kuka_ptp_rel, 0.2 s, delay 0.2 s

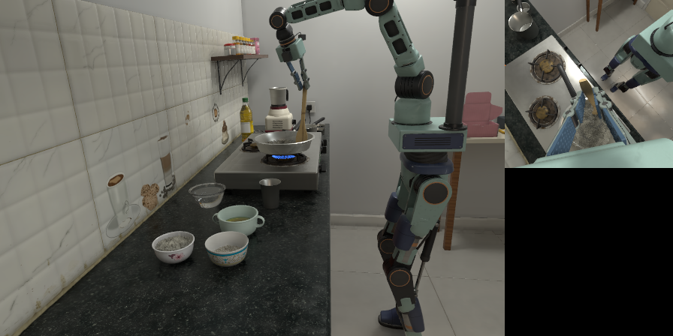R joints -48 30 -58 83 3 93 -77, 456 -18 390, -27 -34 -90, -91 41 12, 20. Torso joints 445. Base. Camera 333 1489 501, 22 -93 -29, -97 -21 -6

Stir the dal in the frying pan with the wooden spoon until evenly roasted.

PTP_REL {A1 0.44, A2 0.10, A3 0.17, A4 -0.22, A5 -1.36, A6 -4.60, A7 -0.35}
GRIP(0.0)
